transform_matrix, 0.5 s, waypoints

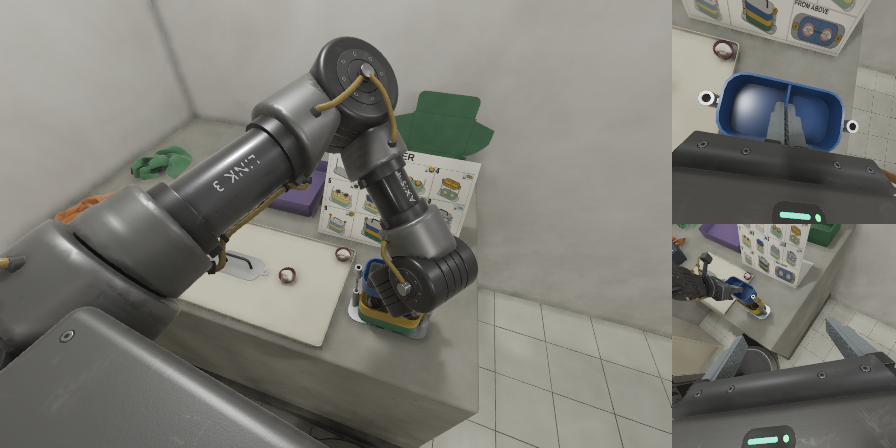R 433 -313 426, 45 55 -71, 77 -63 0, 110. L 487 58 168, 57 7 -82, 12 -99 0, 2. Base. Camera 123 34 708, 62 29 -73, 43 -90 0
right matrix: 0.448 0.774 0.447 0.433 0.546 -0.633 0.549 -0.313 0.708 -0.002 -0.706 0.426; gripper: 0.110
left matrix: 0.811 0.118 0.574 0.487 0.093 -0.993 0.072 0.058 0.578 -0.005 -0.816 0.168; gripper: 0.002
base: 0.000 0.000 0.000

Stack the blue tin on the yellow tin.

right matrix: 0.448 0.774 0.447 0.433 0.546 -0.633 0.549 -0.313 0.708 -0.001 -0.706 0.426
left matrix: 0.810 0.115 0.574 0.488 0.092 -0.993 0.068 0.059 0.579 -0.002 -0.816 0.152; gripper: 0.000
